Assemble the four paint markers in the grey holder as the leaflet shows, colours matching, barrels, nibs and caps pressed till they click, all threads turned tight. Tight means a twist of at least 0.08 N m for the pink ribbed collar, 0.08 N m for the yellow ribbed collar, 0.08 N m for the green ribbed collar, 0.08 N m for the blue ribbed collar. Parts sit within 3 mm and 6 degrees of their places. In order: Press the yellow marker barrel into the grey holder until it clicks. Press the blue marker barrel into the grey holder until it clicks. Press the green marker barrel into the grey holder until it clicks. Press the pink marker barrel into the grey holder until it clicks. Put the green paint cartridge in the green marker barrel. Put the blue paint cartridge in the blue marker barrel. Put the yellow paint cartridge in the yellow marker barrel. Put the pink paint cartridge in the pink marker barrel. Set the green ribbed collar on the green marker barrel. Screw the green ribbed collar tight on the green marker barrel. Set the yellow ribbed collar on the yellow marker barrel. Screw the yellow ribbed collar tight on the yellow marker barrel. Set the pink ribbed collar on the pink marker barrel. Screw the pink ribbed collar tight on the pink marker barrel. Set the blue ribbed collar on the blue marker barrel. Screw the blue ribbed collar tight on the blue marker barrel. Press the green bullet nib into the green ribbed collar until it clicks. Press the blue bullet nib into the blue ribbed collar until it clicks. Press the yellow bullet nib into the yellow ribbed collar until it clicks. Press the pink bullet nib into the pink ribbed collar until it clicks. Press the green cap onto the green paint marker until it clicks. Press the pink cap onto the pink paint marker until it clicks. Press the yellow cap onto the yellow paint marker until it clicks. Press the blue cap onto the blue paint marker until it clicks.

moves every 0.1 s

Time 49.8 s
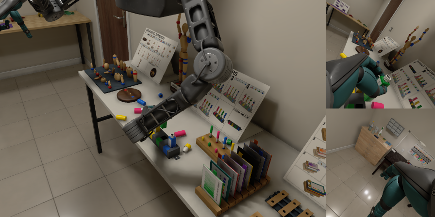C533 R366572471500600500427500432096t515488623i523606624m506606625r490540566e365566568 L501657474579534551554501416018t515469624i524436625m506436625r490457556e539579427

L498536497503501492500
L500529498501501496500
L501521499500500499500
L501512500500500500500
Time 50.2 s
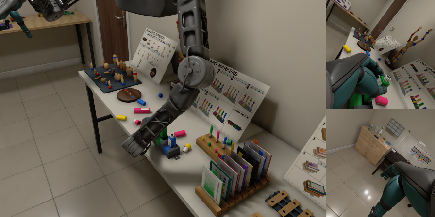C533 R366572471500600500427500432096t515488623i523606624m506606625r490540566e365566568 L501668473581528552554500416018t515469624i524436625m506436625r490457556e527587434

L501505500
hold
hold
hold
L500501500
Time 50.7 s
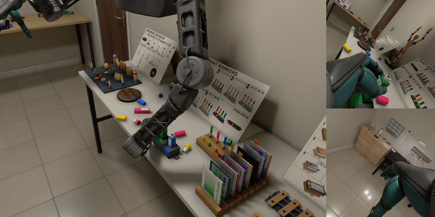C533 R366572471500600499427500432096t515488623i523606624m506606625r490540566e365566568 L501668473581528551553500415018t515469624i524436625m506436625r490457556e527588434

L500503500501499500500
L500503500
L501503501501499500500
L501503500
